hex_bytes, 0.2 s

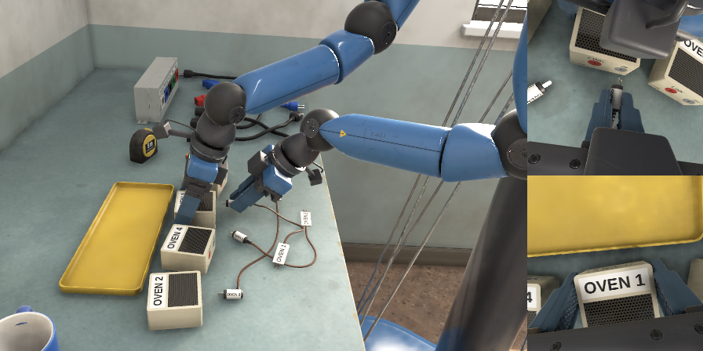R -121 492 714, -34 94 -3, -8 1 100, 79. L -18 490 742, -62 77 11, -8 -20 98, 13. Camera 1368, 3 50 87, 100 -6 0

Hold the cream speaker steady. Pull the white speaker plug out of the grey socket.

8028008018008008004487A07F87CA817755924FFF
